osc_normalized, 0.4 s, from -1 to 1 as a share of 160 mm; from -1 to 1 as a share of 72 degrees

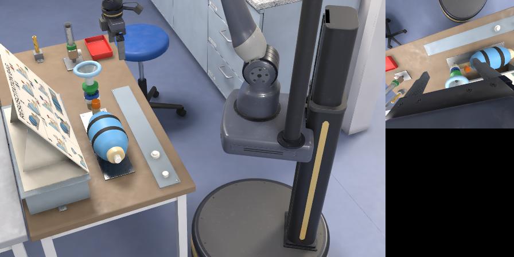R 547 -9 278, 0 0 -100, -53 85 0, 110. Base. Camera 36 1440 1214, 13 -75 -65, -99 -17 -1

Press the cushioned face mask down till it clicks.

[-0.055, -0.036, 0.015, 0.000, 0.000, 0.000, -1.00, 0.000, 0.000, 0.000]
